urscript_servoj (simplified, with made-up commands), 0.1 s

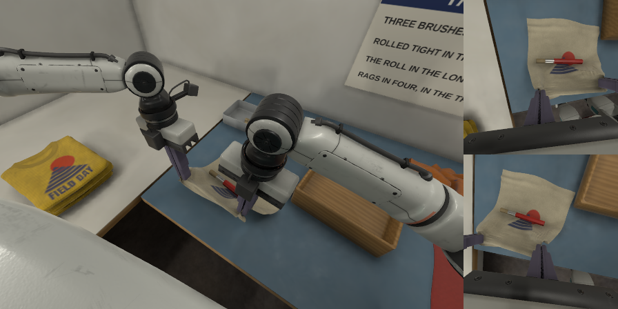R joints 68 -1 -75 97 68 -100 99, 356 103 96, 2 12 -99, -14 -98 -13, 2. L joints 99 69 -106 120 94 -77 41, 379 280 96, -2 -12 -99, -14 -98 12, 2. Torso joints 376. Base. Head 25 48. Camera 141 33 523, 61 28 -74, 42 -91 0
right: servoj([1.1940, -0.0109, -1.3025, 1.6918, 1.1893, -1.7437, 1.7326])
right: rq_move(251)
left: servoj([1.7365, 1.2092, -1.8575, 2.0866, 1.6472, -1.3498, 0.7113])
left: rq_move(251)
set_torso([0.376])
set_base([0.000, 0.000, 0.0000])
set_head([0.4384, 0.8378])

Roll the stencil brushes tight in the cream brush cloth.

right: servoj([1.2086, -0.0113, -1.2871, 1.6733, 1.2017, -1.7517, 1.7136])
right: rq_move(248)
left: servoj([1.7452, 1.1911, -1.8446, 2.0616, 1.6661, -1.3654, 0.7038])
left: rq_move(247)
set_base([0.000, 0.000, 0.0004])
set_head([0.4407, 0.8371])
